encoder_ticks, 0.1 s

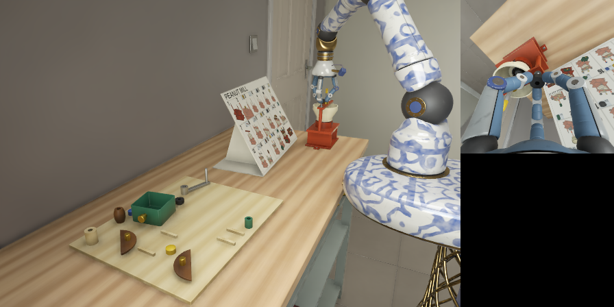R joints 26 28 -25 92 12 61 -83, 408 -349 201, 1 -4 -100, 87 48 -2, 20, tips 0 -17 145, 15 9 145, -17 9 145. Torso joints 582. Base. Camera 79 968 475, 46 -81 -35, -87 -49 -2
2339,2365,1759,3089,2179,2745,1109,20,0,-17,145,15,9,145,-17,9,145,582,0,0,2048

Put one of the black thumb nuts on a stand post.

2340,2369,1760,3093,2181,2738,1107,5,0,-6,140,1,2,138,0,-1,136,582,0,0,2048
